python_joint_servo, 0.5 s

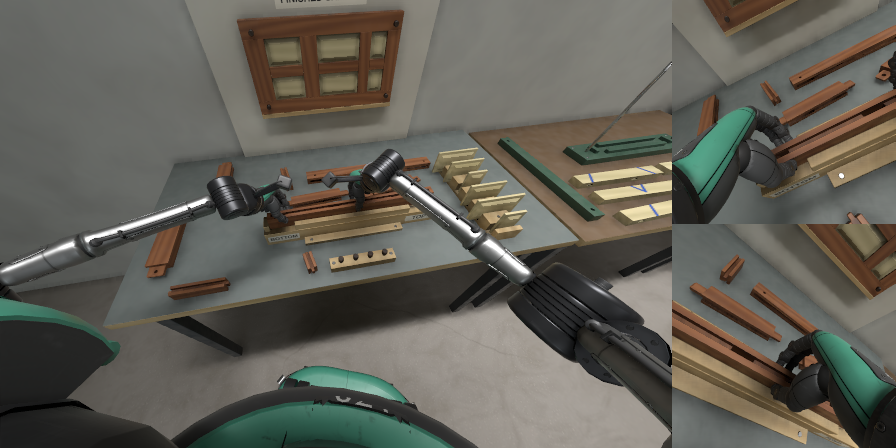R joints 55 13 -59 83 25 -69 38, 574 39 857, 2 2 -100, 95 32 2, 20, tips 15 29 124, 24 64 125, 6 64 125, -10 43 56, -22 41 51. L joints 37 65 -52 117 30 -58 82, 502 232 852, 11 -26 -96, -94 -33 -2, 21, tips 15 -29 124, 24 -65 125, 6 -65 125, -10 -42 56, -22 -41 51. Torso joints 270. Base. Head 10 46. Camera 122 14 1318, 62 12 -78, 17 -99 -2
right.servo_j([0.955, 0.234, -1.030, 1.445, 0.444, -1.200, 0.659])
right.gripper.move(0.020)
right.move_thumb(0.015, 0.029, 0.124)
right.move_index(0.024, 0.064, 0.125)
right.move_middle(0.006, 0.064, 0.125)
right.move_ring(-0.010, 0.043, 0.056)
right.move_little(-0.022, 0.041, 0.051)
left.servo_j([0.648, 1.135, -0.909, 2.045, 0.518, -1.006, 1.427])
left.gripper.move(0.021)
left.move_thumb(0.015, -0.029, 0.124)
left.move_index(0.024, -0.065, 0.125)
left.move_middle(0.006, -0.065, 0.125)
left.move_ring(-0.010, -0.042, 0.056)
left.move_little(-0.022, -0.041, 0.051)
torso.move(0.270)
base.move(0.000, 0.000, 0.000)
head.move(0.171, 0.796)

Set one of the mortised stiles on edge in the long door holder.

right.servo_j([0.962, 0.236, -1.038, 1.407, 0.493, -1.170, 0.657])
right.gripper.move(0.006)
right.move_thumb(0.020, 0.056, 0.114)
right.move_index(0.022, 0.049, 0.120)
right.move_middle(0.005, 0.051, 0.120)
right.move_little(-0.021, 0.041, 0.051)
left.servo_j([0.667, 1.111, -0.918, 2.023, 0.542, -1.040, 1.394])
left.gripper.move(0.006)
left.move_thumb(0.016, -0.045, 0.120)
left.move_index(0.023, -0.057, 0.123)
left.move_middle(0.005, -0.056, 0.122)
left.move_ring(-0.011, -0.042, 0.056)
